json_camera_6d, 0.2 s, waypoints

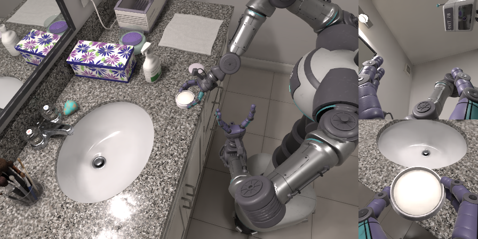R 21 -68 855, -74 56 37, -30 -77 56, 55, tips 0 -35 96, 8 30 97, -8 32 97. L 142 -22 688, -11 -76 -64, 98 -18 4, 78, tips 0 45 96, 8 -44 97, -8 -44 97. Camera 803, -6 -56 -83
{"right": {"position": [0.021, -0.068, 0.855], "rotation": [-0.599, -0.307, -0.740, -0.301, -0.770, 0.563], "gripper": 0.055, "thumb": [0.000, -0.035, 0.096], "index": [0.008, 0.030, 0.097], "middle": [-0.008, 0.032, 0.097]}, "left": {"position": [0.142, -0.022, 0.688], "rotation": [0.143, 0.627, -0.766, 0.984, -0.176, 0.039], "gripper": 0.078, "thumb": [0.000, 0.045, 0.096], "index": [0.008, -0.044, 0.097], "middle": [-0.008, -0.044, 0.097]}}

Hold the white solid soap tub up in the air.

{"right": {"position": [0.042, -0.129, 0.790], "rotation": [-0.620, -0.377, -0.688, -0.257, -0.731, 0.632], "gripper": 0.040, "thumb": [0.000, -0.025, 0.096], "index": [0.008, 0.022, 0.097], "middle": [-0.008, 0.025, 0.097]}, "left": {"position": [0.133, -0.062, 0.733], "rotation": [0.143, 0.629, -0.764, 0.984, -0.172, 0.043], "gripper": 0.077, "thumb": [0.000, 0.045, 0.096], "index": [0.008, -0.044, 0.097], "middle": [-0.008, -0.044, 0.097]}}
